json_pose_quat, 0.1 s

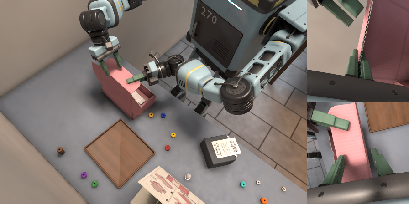R 548 -108 252, -7 42 -90, 99 14 0, 55. L 518 -33 225, 93 -30 -19, -21 -3 -98, 2. Base. Camera 818 424 976, -37 -37 -86, -79 60 8
{"right": {"position": [0.548, -0.108, 0.252], "rotation": [0.168, -0.640, -0.737, -0.142], "gripper": 0.055}, "left": {"position": [0.518, -0.033, 0.225], "rotation": [0.349, -0.485, 0.601, -0.531], "gripper": 0.002}, "base": [0.000, 0.000, 0.000]}

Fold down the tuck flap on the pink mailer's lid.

{"right": {"position": [0.548, -0.108, 0.241], "rotation": [0.155, -0.634, -0.742, -0.155]}, "left": {"position": [0.512, -0.031, 0.224], "rotation": [0.360, -0.480, 0.597, -0.533], "gripper": 0.033}}
